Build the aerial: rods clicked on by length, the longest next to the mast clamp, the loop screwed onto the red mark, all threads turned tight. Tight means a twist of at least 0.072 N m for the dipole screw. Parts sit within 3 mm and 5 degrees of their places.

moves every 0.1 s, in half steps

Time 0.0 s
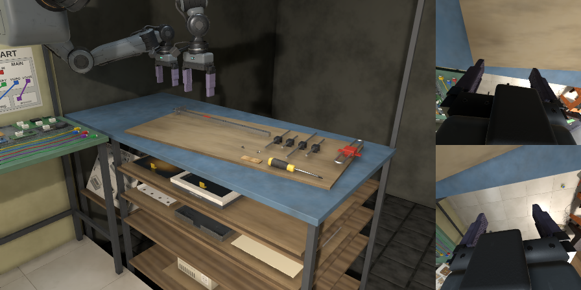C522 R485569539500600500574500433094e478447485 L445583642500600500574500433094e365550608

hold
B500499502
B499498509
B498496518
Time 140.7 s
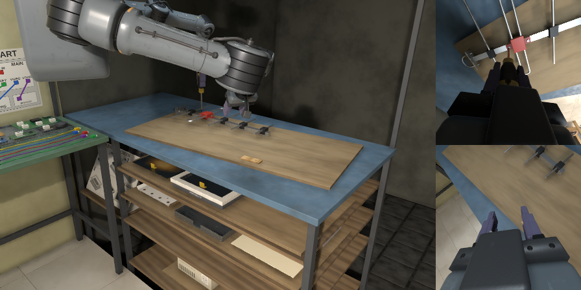C522 R515589554478571567595500531050e513530435 L481594684500600500533500405033e439509625

L498500499500392500500e497500500
L499498502500392500500e496496502
L499500502500396500500e496498502
L500508500500422500500
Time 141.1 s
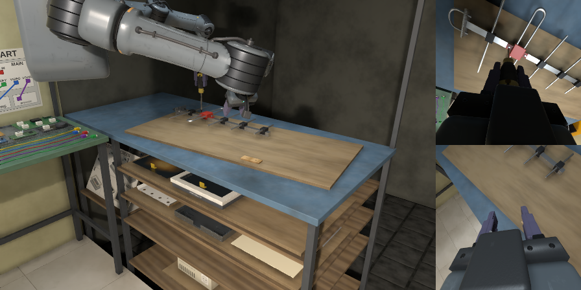C522 R515590554478571567595500531050e513530435 L481594684500600500595500469033e438508625

L500514500500452500500
L500510500500476500500
L498504499
hold
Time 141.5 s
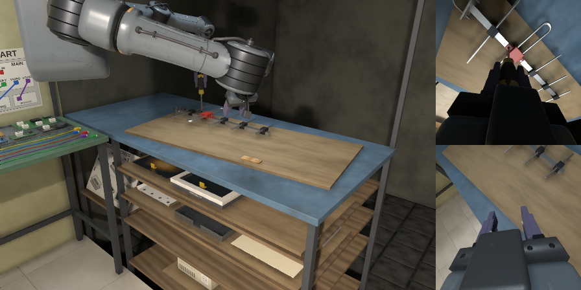C522 R515589554478571567595500531050e513530435 L481596684500600500600500492033e440511624

hold
L500504500500546500500
L499504502500592500500
L500504500500606500500
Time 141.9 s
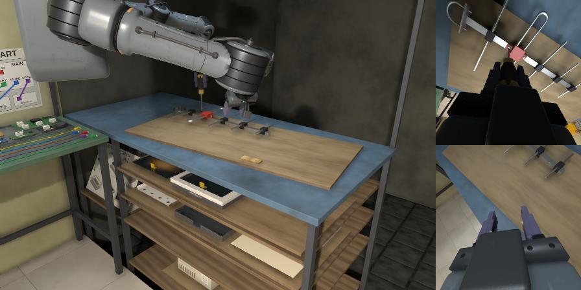C522 R515589554478571567595500531050e513530435 L481596684500600499591499459033e439509625

L500504500503608500500
L498504499503608500500
L500504500500608500500e502496501
L500504500500608500500e506508495
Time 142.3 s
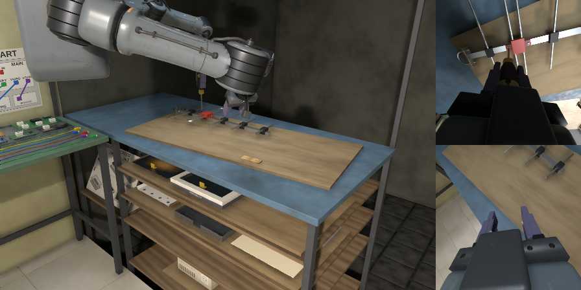C522 R515589554478571567595500531050e513530435 L481596684501600499533499406033e436506627

L501504498502608501500
L500504500502608501500e500496500
L498504499500608500500e500502500
L498504499501608498500e496506502
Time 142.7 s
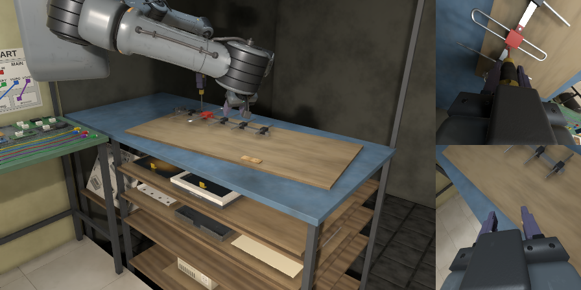C522 R515589554478571567595500531050e513530435 L482596684500600500455500411033e437506627

L498504499500608500500
L498504499500608500500e496498502
L500504497500608500500e496498502
L498504499500608500500e497500500
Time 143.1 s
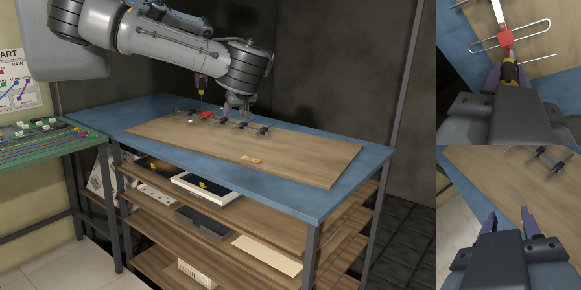C522 R515590554478571567595500531050e513530435 L482596684500600500404500472033e436506627

L498504499500608500500e497500500
L497504498500608500500e496500502
L497504498501608498500e495504504
L498504499500608500500
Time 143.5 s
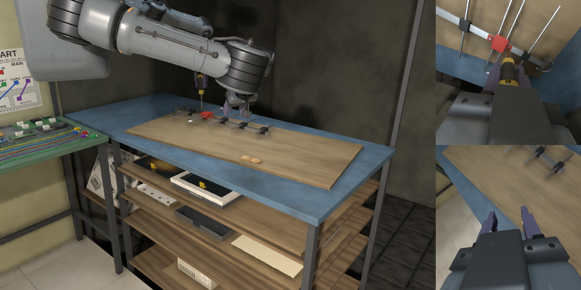C522 R515589554478571567595500531050e513529435 L482596684500600500409500541033e435506627

L497504500500608500500e498502503
L498504499500608500500
L497504500500608500500e499500502
L497504500500608500500e500500500
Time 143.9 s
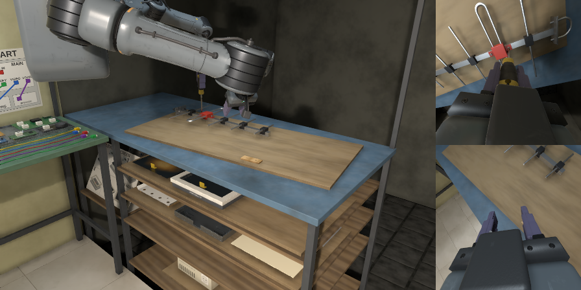C522 R515589554478571567595500531050e513530435 L481596684500600500477500597033e435505627

L498502499502598501500e500502500
L498496499502546501500
L498490499500486500500
L500490500500436500500
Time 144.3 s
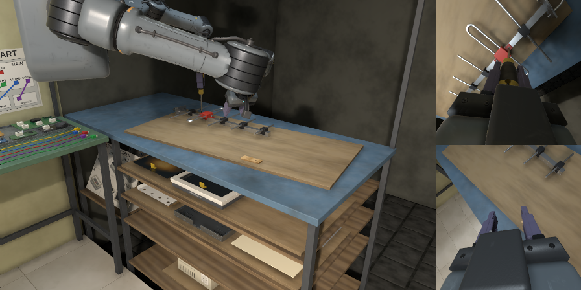C522 R515589554478571567595500531050e513530435 L481595683500600500512500599033e435505628

L502494501500406500500
L501498498500394500500
L501500498500392500500e509512495
L500500500499392502500e512504491
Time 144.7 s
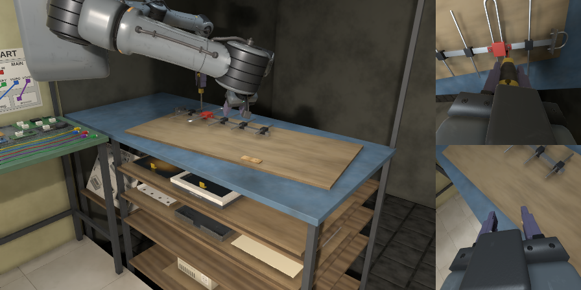C522 R515589554478571567595500531050e513530435 L481594684500600500439500579033e437508626

L502500501499392502500
L502498501500392500500e501500498
L500500500500392500500e490492507
L500498503502392501500
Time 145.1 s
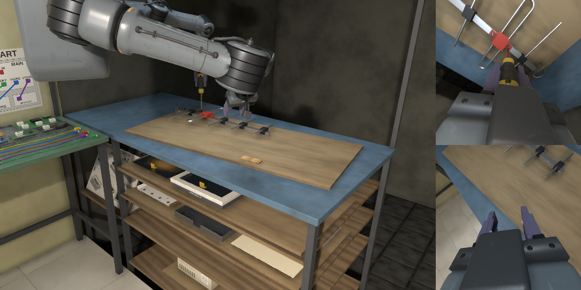C522 R515589554478571567595500531050e513530435 L481594684500600500400500508033e438508626

L503500500502392501500e505504496
L501502498500392500500e496498502
L498498503500390500500e499496502
L499498502500392500500e501500498
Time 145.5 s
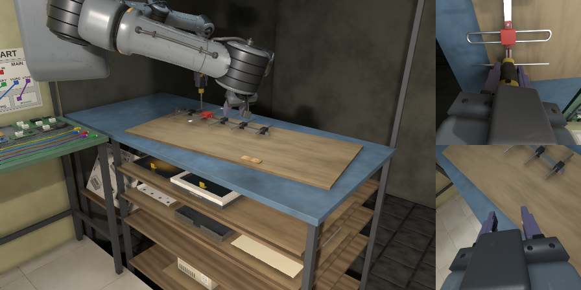C522 R515589554478571567595500531050e513530435 L481594684500600500427500431033e439509625

L500500500500392500500e500502500
L499500502500392500500e501502498
L499500502500392500500e501502498
L499500502500390500500e500500500
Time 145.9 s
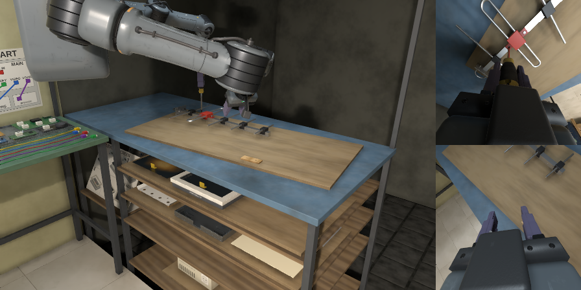C522 R515589554478571567595500531050e513530435 L481594684500600500491500400033e439509625

L500500500500392500500e499500502
L500498500500392500500e496498502
L498498499500390500500e495498504
L497500500500392500500e494496505
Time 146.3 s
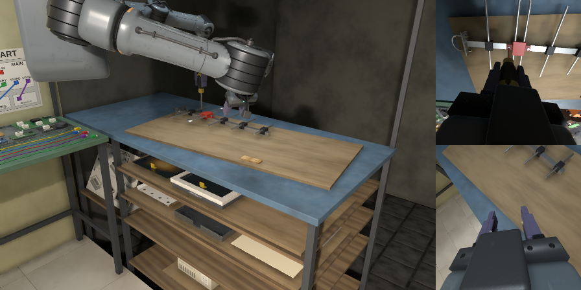C522 R515589554478571567595500531050e513530435 L481594684500600500575500434033e438509625

L497502500500396500500e500504500
L500508500500422500500e510512493
L501514498500452500500e512516491
L501510498500476500500e506510495
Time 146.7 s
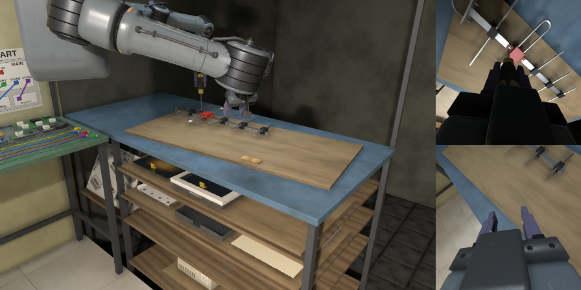C522 R515589554478571567595500531050e513530435 L481595684500600500599500488033e440510624

Le501506498
hold
hold
L500506500e495500504
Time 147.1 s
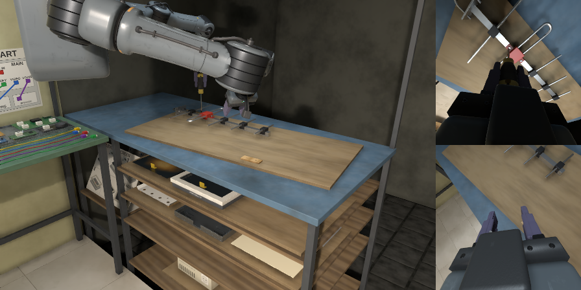C522 R515589554478571567595500531050e513530435 L481595684500600500600500492033e440511624

L500500500e492494507
L502490501e492488507
L502480504e495484504
L501480506
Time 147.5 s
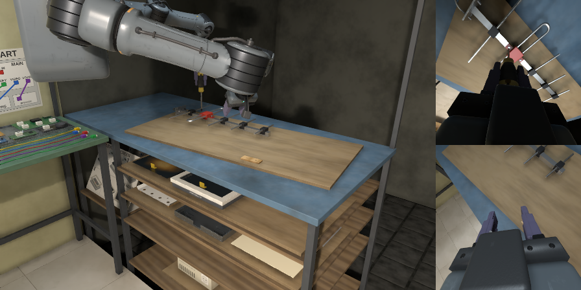C522 R515589554478571567595500531050e513530435 L481593685500600500600500492033e439508625

L500486503
hold
L500498500
hold
hold
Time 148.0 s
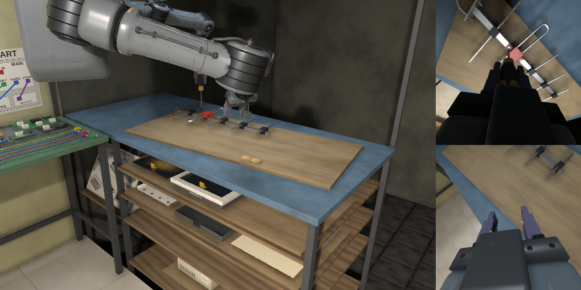C522 R515589554478571567595500531050e513530435 L481592685500600500600500492033e439508625

L501504498
L500510497
L500518497
L498520499
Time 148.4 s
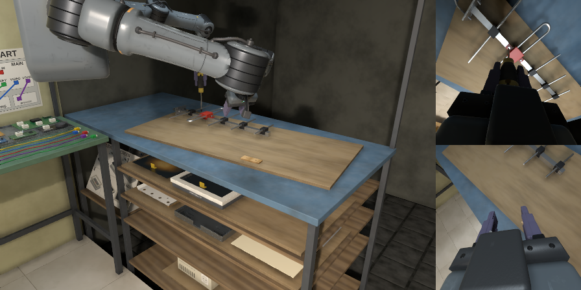C522 R515589554478571567595500531050e513530435 L481594684500600500600500491033e439509625

L500516497
L500510500
hold
hold
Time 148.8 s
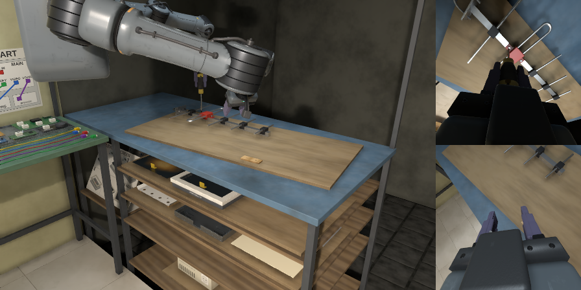C522 R515589554478571567595500531050e513530435 L481595684500600500600500492033e439510625

L500510500500544500500
L502510501500586500500
L503510500501602498500
L501510498501604498500
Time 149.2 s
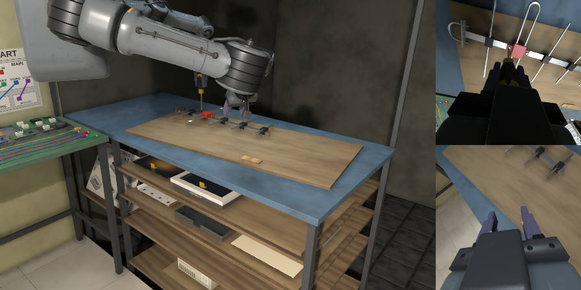C522 R515589554478571567595500531050e513530435 L481595685500600500577500436033e438507626

L501510498500604500500e495490504
L501510498500604500500e500498497
L500510497500604500500e503504500
L500510497501596498500e498506503
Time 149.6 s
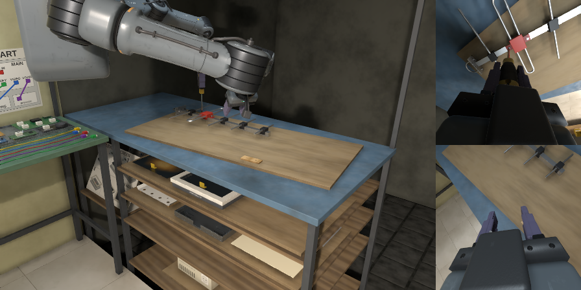C522 R515589554478571567595500531050e513530435 L482595685500600500510500400033e437506626

L500510497500560500500e497502500
L498510499500522500500e499502502
Le499504502
hold
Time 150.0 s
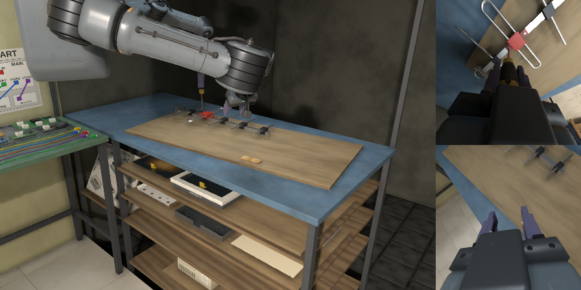C522 R515589554478571567595500531050e513530435 L482595685500600500492500400033e437506626

L498508499
L498504499502498501500
L498500499502490501500
L498494499500470500500
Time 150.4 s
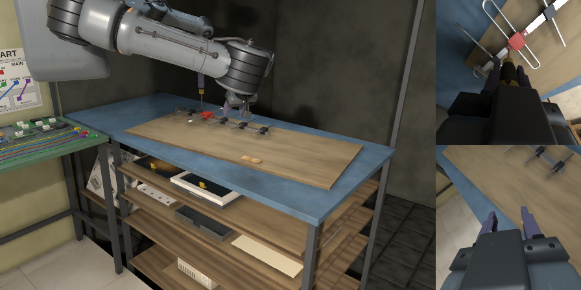C522 R515590554478571567595500531050e513530435 L482595684500600500498500400033e437506626

L499490502500450500500
L499490502500434500500
L500492500500426500500
L500494500500424500500
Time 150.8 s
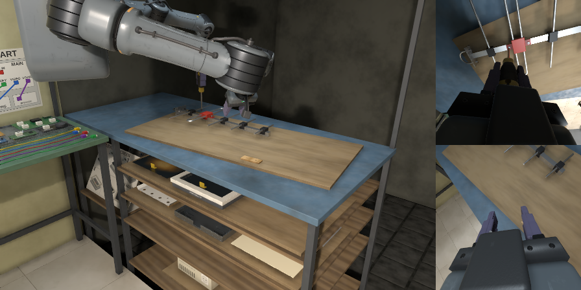C522 R515589554478571567595500531050e513530435 L481593685500600500548500412033e438507626

L500496500499424502500e513506490
L499494502500424500500e504500498
L500494503500424500500e500496500
L498494503500424500500e500498500
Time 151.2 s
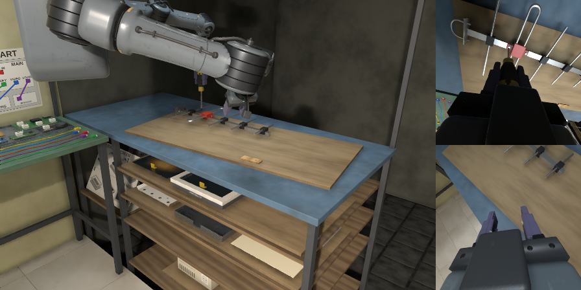C522 R515589554478571567595500531050e513530435 L481592685500600500589500454033e440508625

L500494500500428500500e499496502
L500496500500442500500e499498502
L499498502500460500500
L500498500500480500500
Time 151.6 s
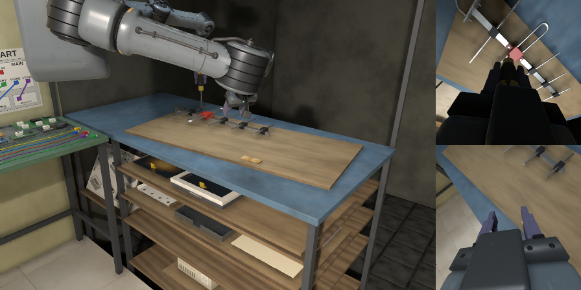C522 R515589554478571567595500531050e513530435 L481592685500600500600500491033e440508624

hold
L502500501
hold
hold
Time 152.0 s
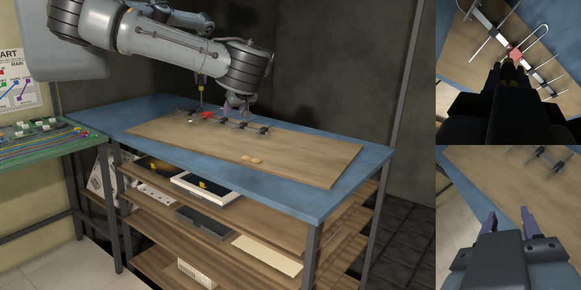C522 R515589554478571567595500531050e513530435 L481592685500600500600500492033e441509624

L500504500
L500510497
L501516496
L501520496
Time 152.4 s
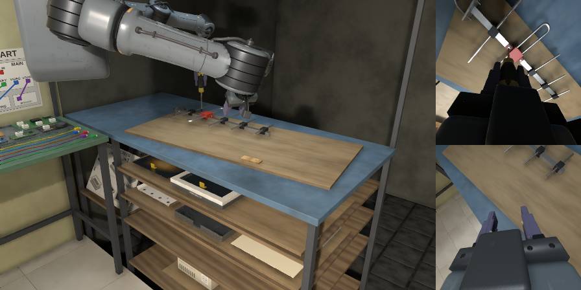C522 R515589554478571567595500531050e513530435 L481594684500600500600500492033e440510624

L502516497
L500510500
hold
hold
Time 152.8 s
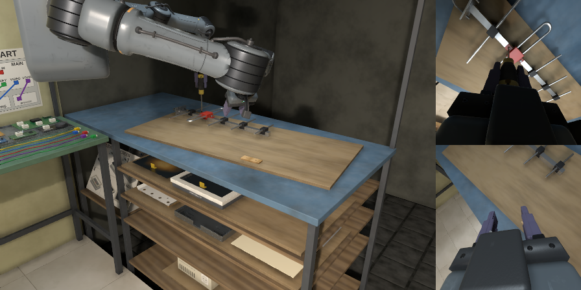C522 R515589554478571567595500531050e513530435 L481596684500600500600500492033e441511624

hold
L500502500500544500500
L500502500500590500500
L500502500500604500500e478470516
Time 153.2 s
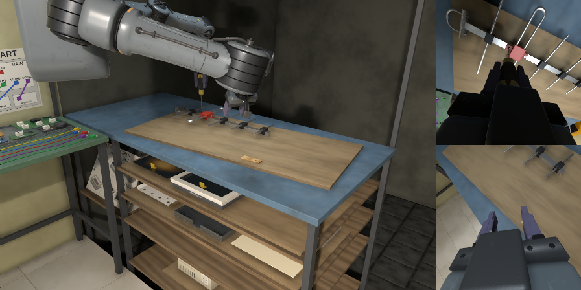C522 R515589554478571567595500531050e513530435 L481596684500600500587500450033e439509625

L500502500500606500500e484476511
L500502500500606500500e495492504
L501502498500604500500e501500498
L500502497503604500500e498502503
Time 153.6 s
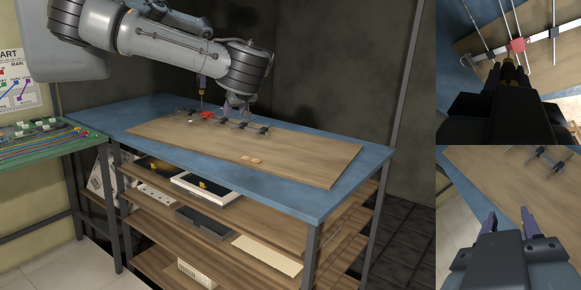C522 R515589554478571567595500531050e513530435 L482596684500600500523500403033e437506627

L500502497501606498500
L500502500500606500500e500502500
L500502500500606500500
L498502499500606500500e500502500
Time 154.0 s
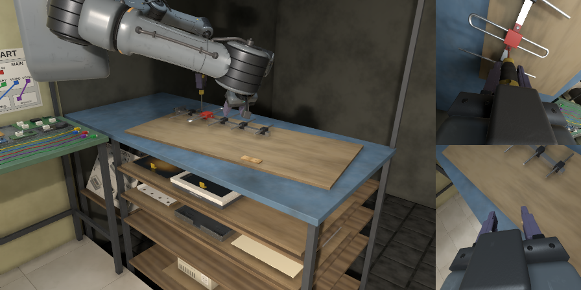C522 R515589554478571567595500531050e513530435 L482596684500600500445500416033e436505627

L498502499500606500500
L498502499500604500500e499500502
L498502499500604500500e500504500
L498502499500606500500e500504500
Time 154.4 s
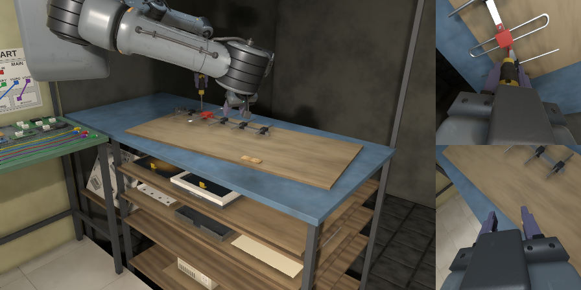C522 R515589554478571567595500531050e513530435 L482596684500600500402500482033e436506627

L498502499500606500500e499500502
L498502499500606500500e499500502
L498502499500606500500e499502502
L497502500500606500500e499502502
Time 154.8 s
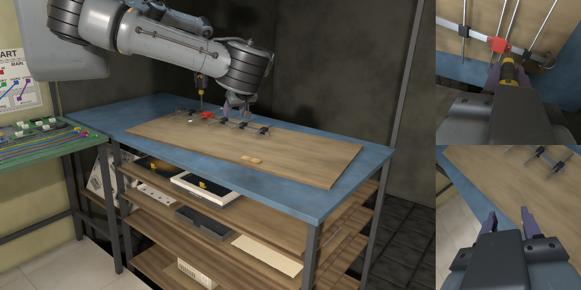C522 R515589554478571567595500531050e513530435 L481596684500600500414500551033e435506627

L497502500500606500500
L497502500500604500500e500500503
L500502500500606500500e505508496
L500502500500606500500e504502498
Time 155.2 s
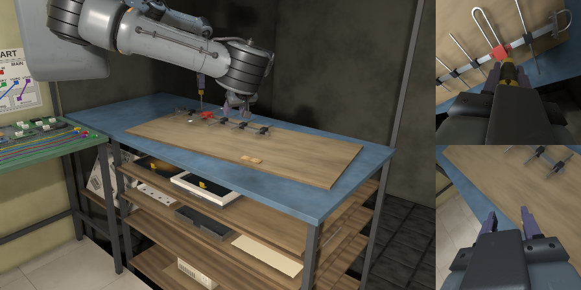C522 R515589554478571567595500531050e513530435 L481596684500600500488500599033e435506627

L500500500500596500500e503500500
L498494499500544500500
L498488499500484500500
L500488500499436502500
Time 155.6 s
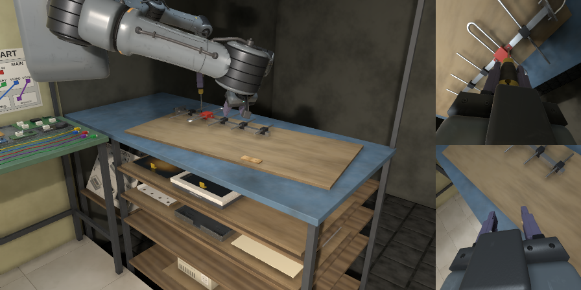C522 R515589554478571567595500531050e513530435 L481595684500600500504500600033e434505628

L503494500499406502500
L502500497500394500500
L498500499502392501500e501508498
L499498502502392501500e504502498
